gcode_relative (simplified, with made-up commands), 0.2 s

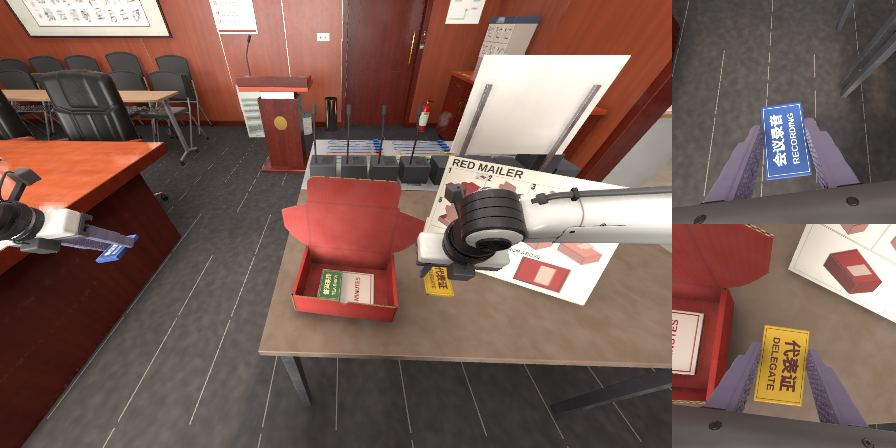R 466 -206 131, 37 -13 -92, -12 -99 10, 54. L 511 582 130, 52 0 -86, 18 -98 11, 49. Base. Head 3 42. Camera 154 5 547, 74 4 -67, 5 -100 0

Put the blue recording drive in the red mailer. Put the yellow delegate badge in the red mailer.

T1 G91 G1 X-1.0 Y-0.5 Z0.0 A0.0 B0.0 C0.0 S43.8
T2 G91 G1 X0.8 Y-0.3 Z-0.4 A0.0 B0.0 C0.0 S38.9
M100 (base) 0.0 0.0 1.3
